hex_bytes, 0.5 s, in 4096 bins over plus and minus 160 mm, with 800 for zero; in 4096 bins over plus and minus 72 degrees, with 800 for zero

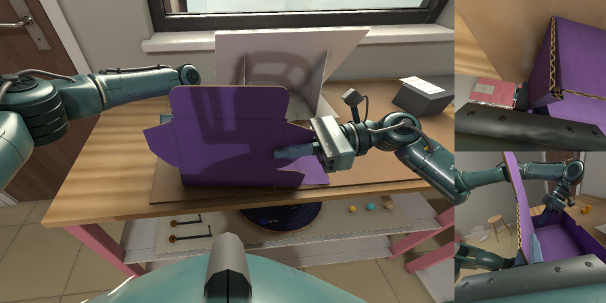R 106 295 291, -97 25 1, 1 0 100, 2. L -106 386 336, -1 75 -67, 100 0 -1, 10. Base. Head 0 46. Camera 433, 0 71 70, 100 0 0

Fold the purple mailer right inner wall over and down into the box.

800800800800800800FEE8618008657FD7FC7FFEFD800800800800800
